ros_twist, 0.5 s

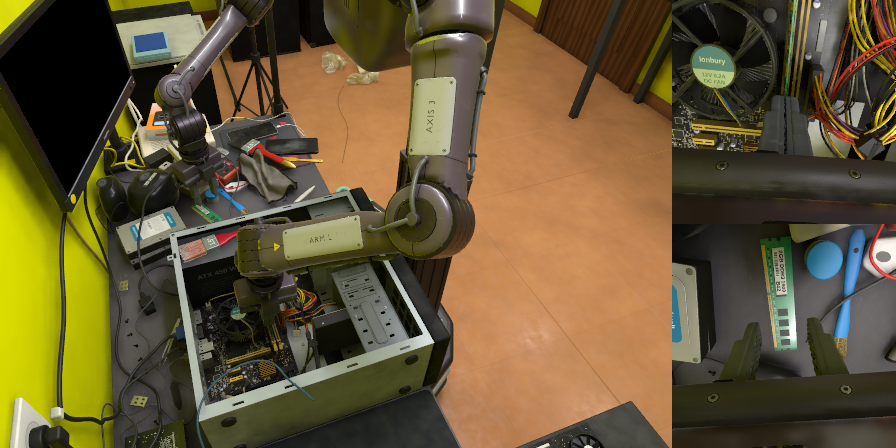R 424 -191 76, 0 0 -100, -89 -46 0, 40. L 368 213 64, 5 -2 -100, -100 1 -5, 0. Base. Camera 425 773 901, -24 -65 -72, -94 35 0

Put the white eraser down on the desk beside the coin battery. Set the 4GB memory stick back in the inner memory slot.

right_twist: {linear: {x: 0.026, y: -0.041, z: -0.105}, angular: {x: 0.00, y: 0.00, z: 0.00}}
right_gripper: {position: 0.040}
left_twist: {linear: {x: 0.004, y: -0.002, z: -0.009}, angular: {x: -0.02, y: 0.15, z: 0.00}}
left_gripper: {position: 0.010}
cmd_vel: {linear: {x: 0.000, y: 0.000}, angular: {z: 0.000}}
